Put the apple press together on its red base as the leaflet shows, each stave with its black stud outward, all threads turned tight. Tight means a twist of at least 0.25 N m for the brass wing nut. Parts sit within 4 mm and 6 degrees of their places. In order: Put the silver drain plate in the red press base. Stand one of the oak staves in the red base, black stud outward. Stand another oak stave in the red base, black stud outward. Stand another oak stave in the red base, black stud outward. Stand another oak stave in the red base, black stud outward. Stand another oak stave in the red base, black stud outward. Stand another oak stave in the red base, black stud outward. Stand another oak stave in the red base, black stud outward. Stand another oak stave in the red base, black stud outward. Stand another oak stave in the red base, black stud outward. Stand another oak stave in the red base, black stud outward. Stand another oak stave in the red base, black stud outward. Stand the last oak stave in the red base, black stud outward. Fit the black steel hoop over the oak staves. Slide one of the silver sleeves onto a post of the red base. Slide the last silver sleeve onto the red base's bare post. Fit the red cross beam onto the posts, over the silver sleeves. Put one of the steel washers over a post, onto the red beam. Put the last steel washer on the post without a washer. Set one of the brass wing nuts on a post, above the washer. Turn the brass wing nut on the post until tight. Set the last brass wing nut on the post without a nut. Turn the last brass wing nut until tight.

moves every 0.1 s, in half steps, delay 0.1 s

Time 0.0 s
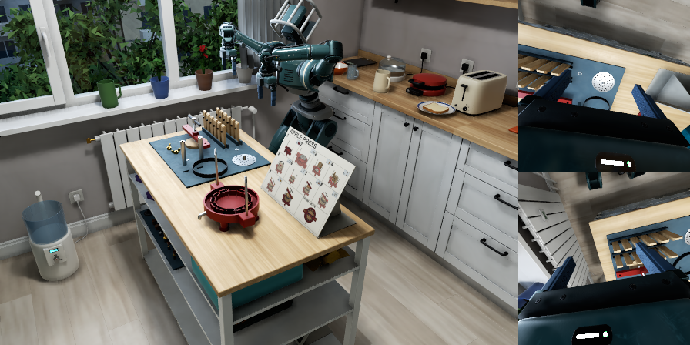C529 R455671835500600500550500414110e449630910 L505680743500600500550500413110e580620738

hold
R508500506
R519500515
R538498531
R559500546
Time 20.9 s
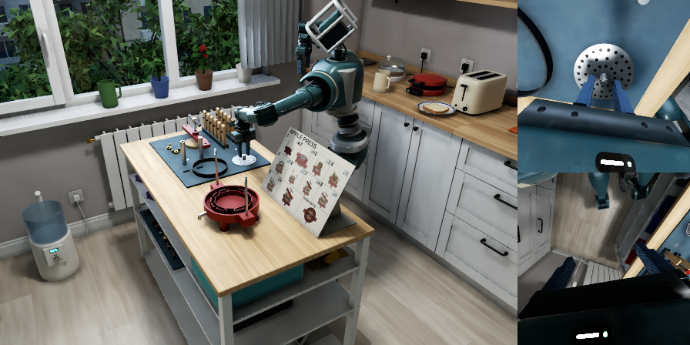C529 R555662813500600500459500409110e592622878 L477743717500600499586500551032e503662654

L500512500
hold
hold
L501500502500500500468
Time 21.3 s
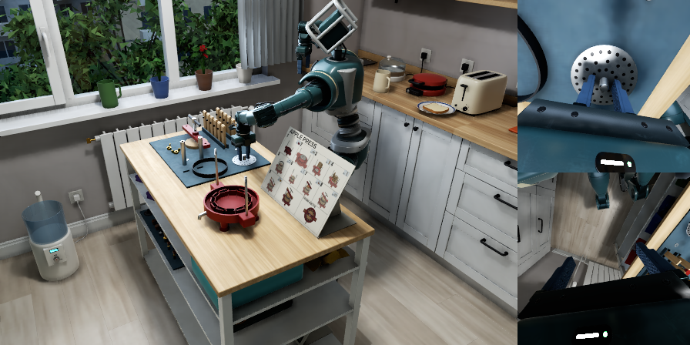C529 R555662813500600500459500409110e592622878 L477746717500600499586500551032e503662654

hold
hold
hold
hold
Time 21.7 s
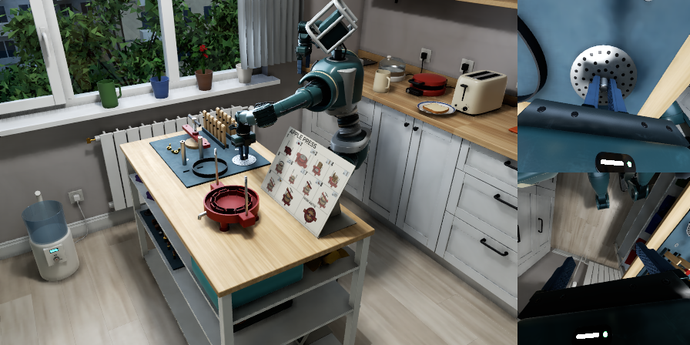C529 R555662813500600500459500409110e592622878 L477746718500600499586500551015e503662654

hold
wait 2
L501480498
L502458493
L504430476
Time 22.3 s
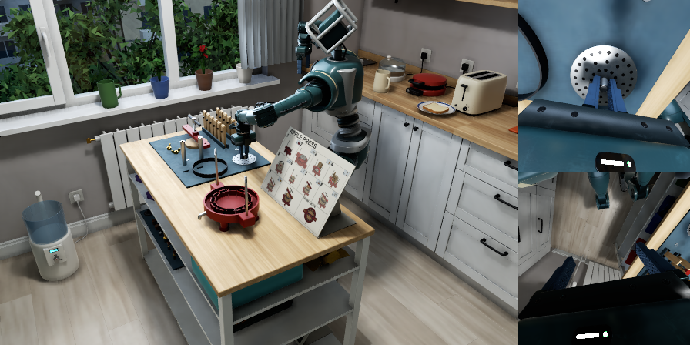C529 R555663813500600500459500409110e592623878 L477742717500600499586500551015e504661653

L510416454
L516420429
L521434411
L524452400498500501500
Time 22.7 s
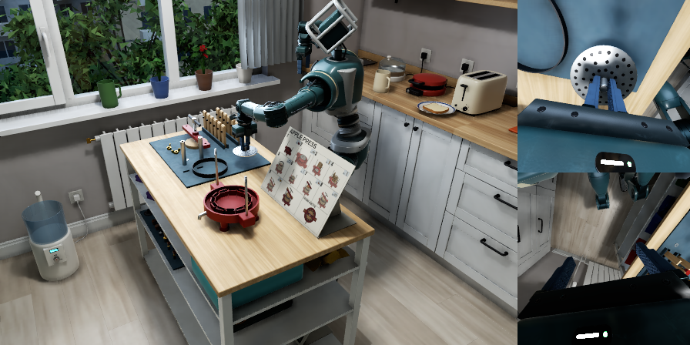C529 R555663813500600500459500409110e592623878 L480725704500600499586500551015e518658641

L523466398
L520476407
L519484418
L516486417e577508478
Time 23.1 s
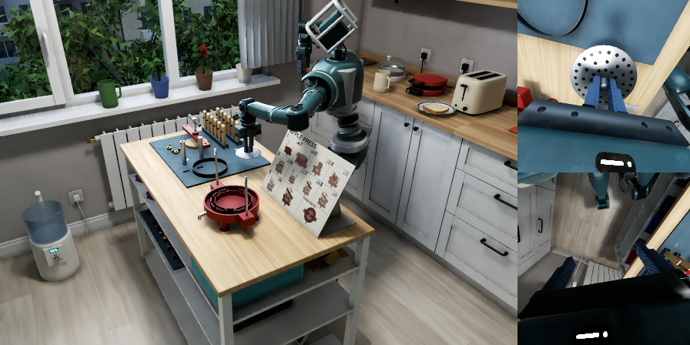C529 R555662813500600500459500409110e592623878 L485720684500600499586500551015e538657632

L512486409e575510485
L504486397e570508489
L498486390e559504494
L491486386e546502495
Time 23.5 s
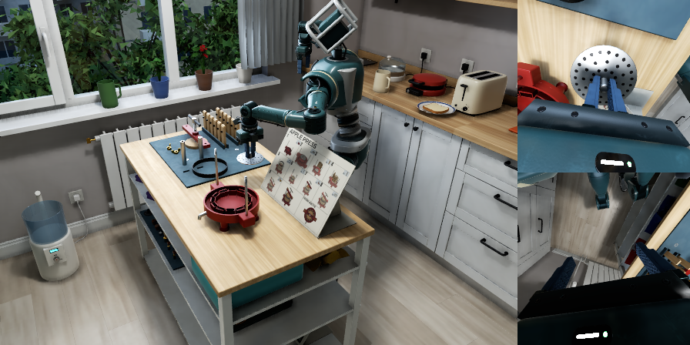C529 R555662813500600500459500409110e592622878 L487717662501600499586500551015e553659629

L483482388e529502498
L478482390e508502500
L471482390e492496500
L465484391e482496501
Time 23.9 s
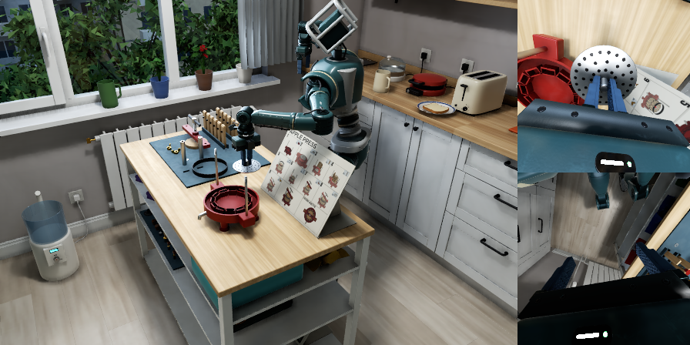C529 R555663813500600500459500409110e592623878 L483713639501600500586500551015e556659629

L462486392e463498502
L458486393e455498504
L458488395498502499500e446496507
L461504405
